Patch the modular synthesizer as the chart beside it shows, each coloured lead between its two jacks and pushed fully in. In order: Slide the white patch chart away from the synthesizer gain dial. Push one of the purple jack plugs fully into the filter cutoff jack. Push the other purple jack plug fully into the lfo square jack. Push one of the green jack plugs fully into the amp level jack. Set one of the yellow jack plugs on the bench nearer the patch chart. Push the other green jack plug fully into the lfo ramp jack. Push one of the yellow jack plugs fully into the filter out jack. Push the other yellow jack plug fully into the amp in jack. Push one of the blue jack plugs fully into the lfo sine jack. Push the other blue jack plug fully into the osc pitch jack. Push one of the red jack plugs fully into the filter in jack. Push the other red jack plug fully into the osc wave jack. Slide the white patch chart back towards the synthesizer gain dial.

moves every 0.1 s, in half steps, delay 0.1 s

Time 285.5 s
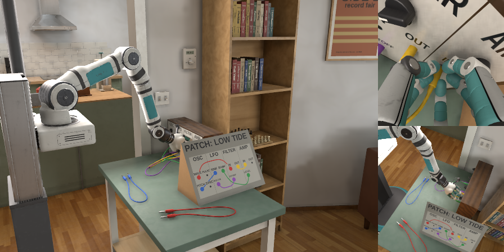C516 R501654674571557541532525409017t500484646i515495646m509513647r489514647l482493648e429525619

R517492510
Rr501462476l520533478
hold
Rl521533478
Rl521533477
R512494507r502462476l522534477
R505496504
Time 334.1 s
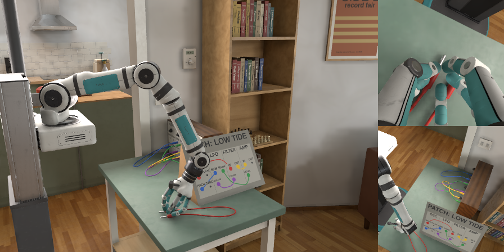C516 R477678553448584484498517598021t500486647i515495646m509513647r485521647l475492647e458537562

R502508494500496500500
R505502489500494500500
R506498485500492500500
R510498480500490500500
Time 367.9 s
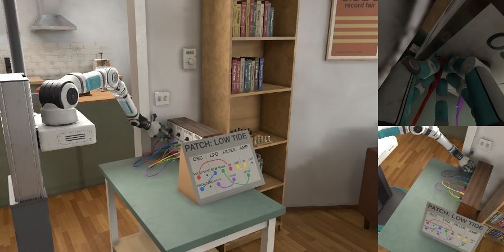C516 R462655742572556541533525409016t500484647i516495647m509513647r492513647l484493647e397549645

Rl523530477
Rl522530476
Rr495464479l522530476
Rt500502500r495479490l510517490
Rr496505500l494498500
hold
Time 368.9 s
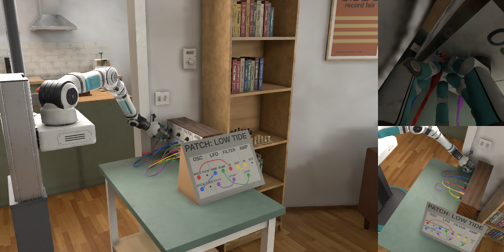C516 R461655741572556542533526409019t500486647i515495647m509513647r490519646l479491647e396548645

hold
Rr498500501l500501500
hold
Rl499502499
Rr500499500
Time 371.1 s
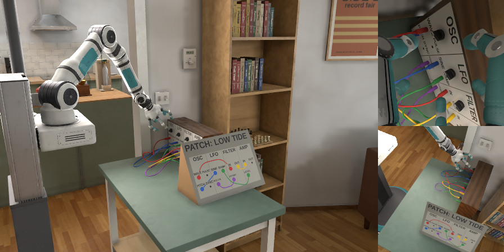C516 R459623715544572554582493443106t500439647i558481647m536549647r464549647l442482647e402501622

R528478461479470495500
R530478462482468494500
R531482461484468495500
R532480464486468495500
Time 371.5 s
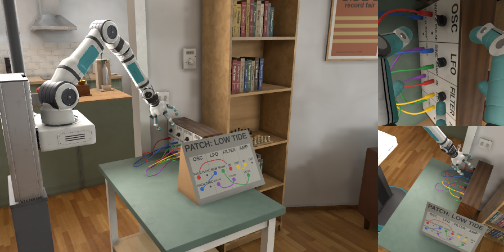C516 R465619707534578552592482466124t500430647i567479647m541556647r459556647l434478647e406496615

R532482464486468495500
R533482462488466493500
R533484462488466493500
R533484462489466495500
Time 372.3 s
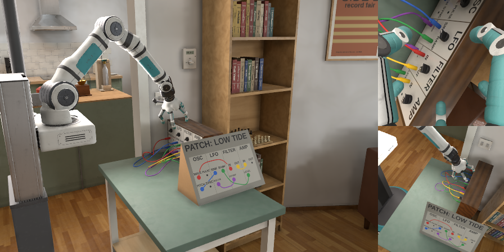C516 R479612692515586550594472519124t500429647i567479647m541557647r459557647l434478647e414493605

R532488459490466493500
R532488459490466493500
R532488459490466493500
R532488459490466493500
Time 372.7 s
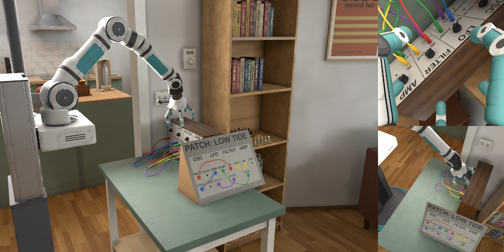C516 R486610683508589546584469545124t500429647i567479647m541557647r459557647l434478647e419494601

R531488461489466492500
R531488461489466492500
R531488461488466493500
R534490460488466493500
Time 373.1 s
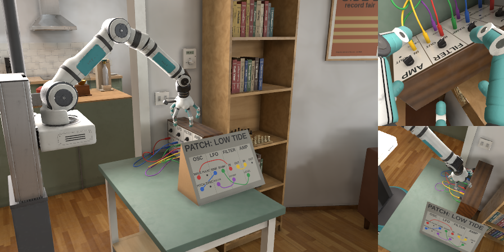C516 R493608675502592540567469568124t500429647i567479647m541557647r459557647l434478647e423495599

R534490460489466492500
R534490460487466491500
R534490460487468491500
R534492460486468492500
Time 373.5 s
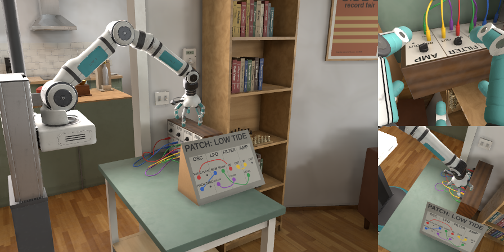C516 R501606667499595531545473585124t500429647i567479647m541557647r459557647l434478647e427498597

R534492460486468492500
R534492460484468491500
R534494460484468491500
R536496462484468491500
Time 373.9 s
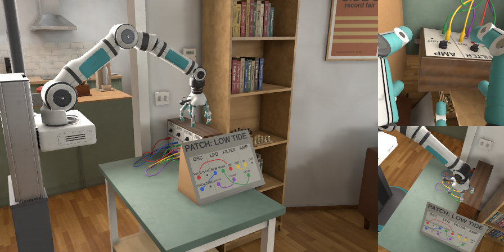C516 R510605657499598518517483597124t500429647i567479647m541557647r459557647l434478647e431502596

R536498462484468491500
R533500462485468494500
R533500462485468494500
R536504462483468493500
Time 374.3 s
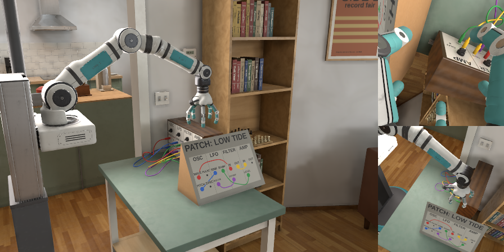C516 R517605650500600508495492600124t500429647i567479647m541557647r459557647l434478647e434505597

R537506463483468493500
R536512464484468495500
R536516464484468495500
R537524463484468495500
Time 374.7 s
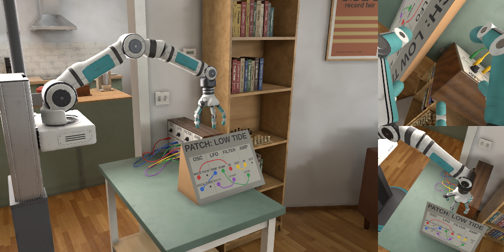C516 R525607642504600496471505595124t500429647i567479647m541557647r459557647l434478647e438511597

R537528463484468495500
R531528468486472495500
R523524475490478497500
R513514485494488498500
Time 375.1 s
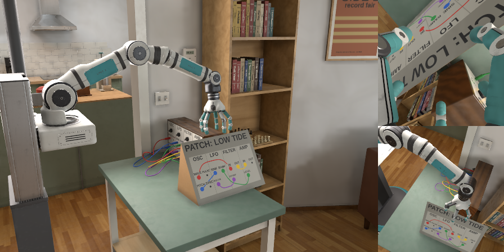C516 R533614635509599485449517584124t500429647i567479647m541557647r459557647l434478647e442519598

R503506492498496499500
hold
hold
hold
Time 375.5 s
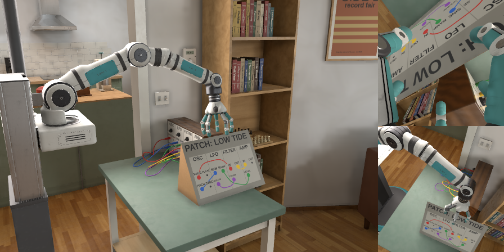C516 R534615634510598485447518583124t500429647i567479647m541557647r459557647l434478647e443520598

R498498499
hold
R497498500
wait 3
R502522494
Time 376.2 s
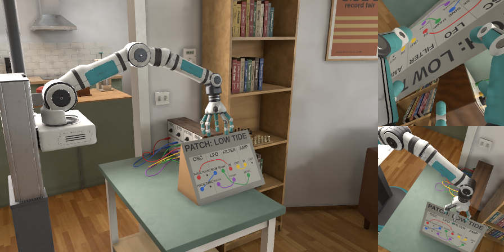C516 R534615634510598485447518583124t500429647i567479647m541557647r459557647l434478647e443520598

R505546489
R507564488
R508568486
R505560486
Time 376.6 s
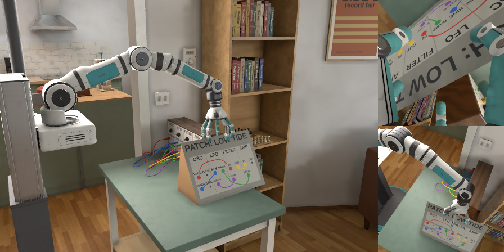C516 R535624633510598485447518583124t500429647i567479647m541557647r459557647l434478647e445525598

R504548488
R501534491
R500526493
R501512496
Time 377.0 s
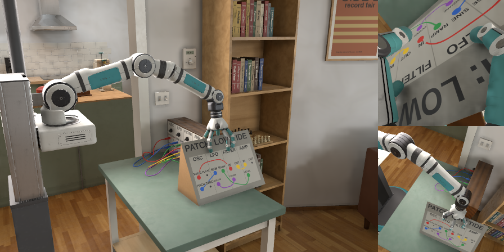C516 R536636631510598485447518583124t500429647i567479647m541557647r459557647l434478647e447531598

hold
hold
hold
Rt500505500i498500500m498498500r501498500l502501500
Rt500508500i494501500m496495500r503496500l506502500
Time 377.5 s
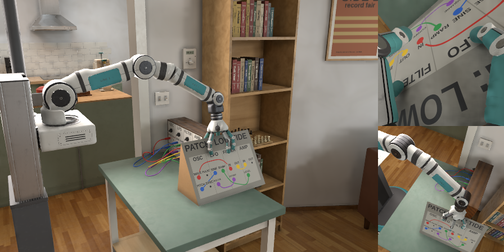C516 R537637631510598485448518583124t500429647i567479647m541557647r459557647l434478647e448532598

Rt500511500i491503500m494492500r505493500l509503500
Rt500509500i490503500m493491500r507491500l511504500
Ri490504500m493490500r507491500l511504500
Rt500504500i489504500m493490500r507491500l511504500
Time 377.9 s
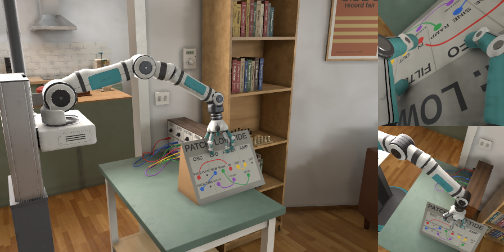C516 R537637631510598485448518583104t500441647i558481647m535548647r464549647l443481647e448532598

Rt500504500i489504500m500499500r506491500l510503500
Rt500505500i495502500m501501500r499501500l504502500
Ri496503499r498502499l504503499
Rt500505499i495503499l504503499
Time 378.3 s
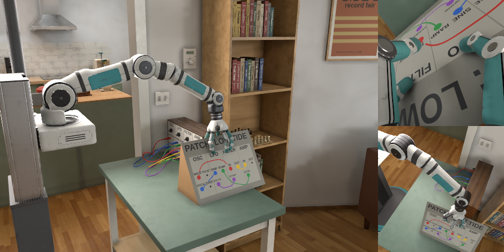C516 R537637631510598485447518583097t500446647i551482647m534547647r467547647l450482647e448532598

Rt500505500
Rt500504499i495503499m497495499r503495499l505503499
Rt500508499i488505498m492488499r508487499l512505498
Rt500512497i481508495m487481496r513481497l519508495
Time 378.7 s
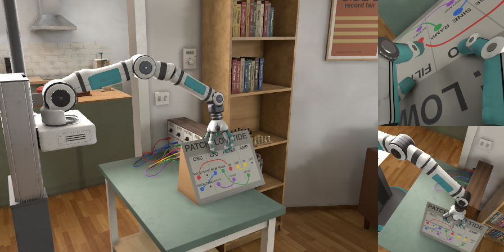C516 R537637631510598485448518583094t500451646i548483646m533547647r466547646l453483646e448532598

Rt500512497i480509495m486480496r514480496l520509495
Rt500507498i486509496m489483496r511483496l514509496
Rt500491502i509501502m499495500r502494500l491501502
Rt500489503i513502503m499494501l487501503
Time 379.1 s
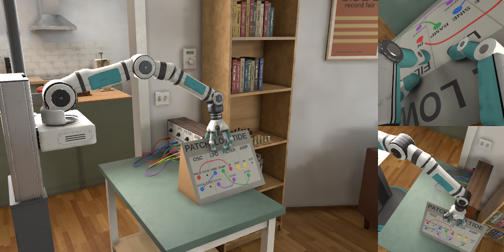C516 R536637631510598485447518583077t500463644i535481644m529543646r471543646l465482644e448532598

Ri514502503r502494500l485502503
Ri512503502m498493500r502493500l488503502
Ri509505501m498492499r502492500l491505501
Ri506507501m498491499r502491500l494507501
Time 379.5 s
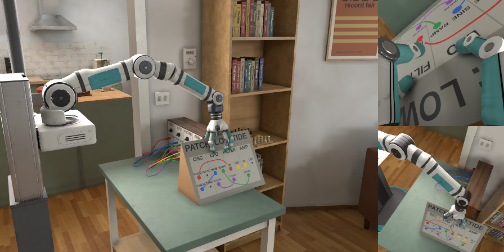C516 R536637631510598485447518583085t500452647i548480647m529543647r471543647l452481647e448532598

Ri505508500l495508500
Ri503509500m497490499r503490499l497509500
Ri503510500m497489499r503489499l497510500
Ri502511499m497488498r503488498l498510499
Rr503487498l499511499
Ri501512499m496487498r504487498
Ri500513499m496486497r504486498l500512499
Ri499514499m496485497r504485498l501513499
Rl502514499
R496500495i498515499m496484497r504484497
R495494494497504500500i498516499m496483497r504483497l503515498
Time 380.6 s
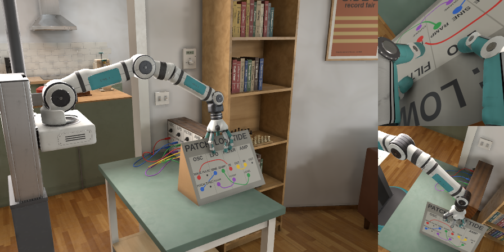C516 R536637631510598485447518583085t500452647i549481647m529543647r471543647l451481647e448532598

R490492490497508500500i497517499m495483497r505482497l504516498
R487494491500510500500i497517498m495482496r505482496
R484494488502512501500i496518497m495482496r505481496l505517497
R481494486502516501500i496519497m495481496r505480496l506517497
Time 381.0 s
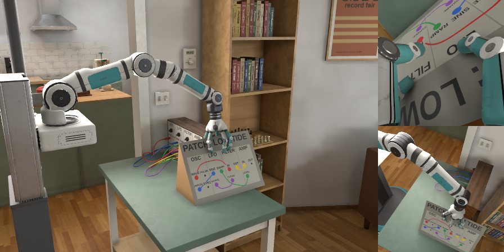C516 R534636629509598483452519586085t500452647i548481647m529542647r471543647l451482647e447530598

R479496485500518500500
R479496485500520500500i495520497m494480496r505479495l507518497
R477496483502520501500i495521496m494479495r505478495
R477498483502520501500i494521496r506477494l508518496
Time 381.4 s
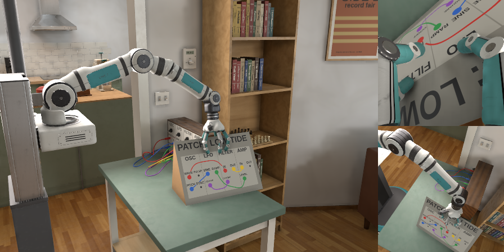C516 R530636627507598482464519591085t500452647i548482647m529542647r471543647l451483647e446526597

R479498485500520500500i494522496m494478495l509519496
R479498485500520500500i493522496r506476494
R482496484502522501500i493523495m494477494r506475493l510520496
R482496484502522501500i492524495
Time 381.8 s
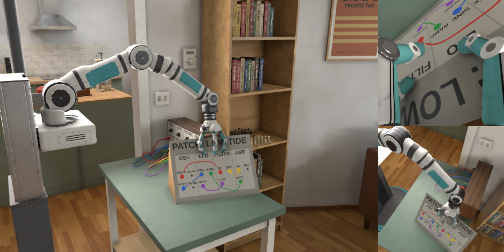C516 R526636623505598481478519596085t500452647i548482647m529542647r471543647l452483647e445522596

R482498484502520501500m493476494r506474493l510521496
R482498484502520501500i491524495m493475494r506473493l511521496
R485498484502520501500i491525494m493475493r507473492
R486498485502520501500i490526494m493474493r507472492l512522495
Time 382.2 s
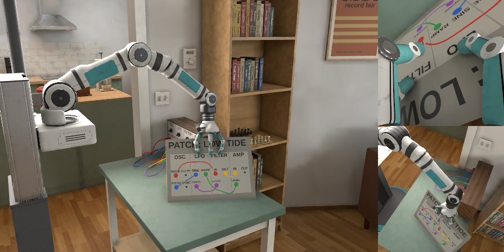C516 R522636620502598481493519598085t500452647i548482647m529542647r471543647l452483647e444519595

R485498487502520501500r507471492
R483498485502522501500i490527493m492473492r507471491l513523494
R485498487502522501500i489527493r507470490
R485498489502520501500i489528493m492472492r507469490l514524494
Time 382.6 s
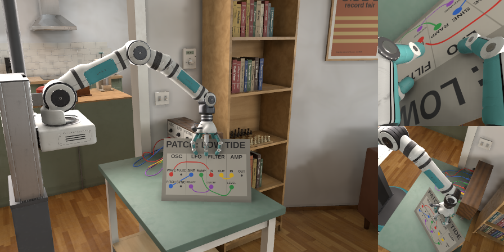C516 R519636618499598481508519598085t500452647i548482647m529542647r471543647l452483647e444517594

R485498494503520500500i488528493m492471492
R484498495503520500500i488529492m492471491r508468490l515525494
R484498498502522501500i487529492m492470491r508468489
R484498501500522500500i487530492r508467489l516525493
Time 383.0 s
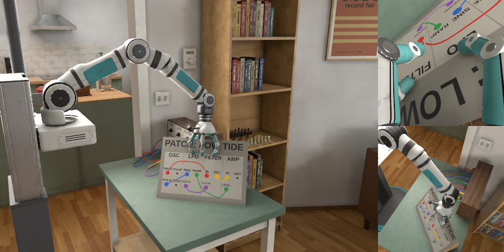C516 R516636617496598481522519596085t500452647i548482647m529542647r471543647l452483647e443516593

R483498503501520498500m491469490r508466489l516526493
R483496503503520500500i486531491r508466488
R484496505503520500500m491468489r508465488l517526492
R484498508503520500500i485532491l517527492
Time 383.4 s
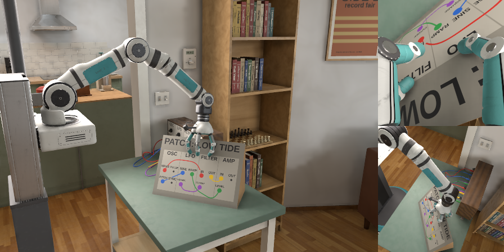C516 R512636618493598482536519591084t500452647i548482647m529542647r471542647l452483647e442515593

R482498511503522500500i485532490m491467489r508464487
R481498513501522498500r509464487l518528492
R478498516501520498500i484533489m490466488r509463486l518528491
R476498522503520500500
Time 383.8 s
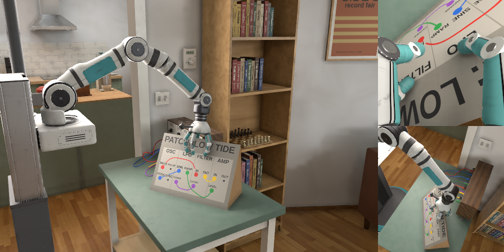C516 R509636621491598483550519585084t500452647i548482647m529542647r471542647l453483647e441514594

R472498529503520500500i483534489m490465488r509462486l518529490
R467498535501518498500m490465487l519529490
R463500540501516498500i486534490m491465488r509462486l514528491
R464500543503514500500i487535490m491465487
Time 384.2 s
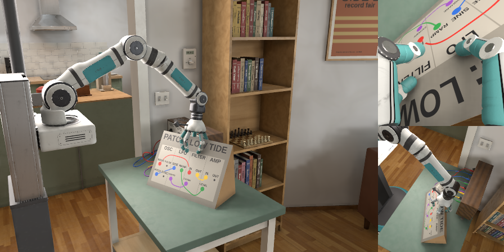C516 R502636628489598485561519577083t500452647i544483646m528541647r471542647l457484646e439513597

R464500546503512500500r509461485l514529491
R466500547501510498500i488536490m491464487l513529492
R469500546501508498500r509460485
R470502548503506500500l513529492
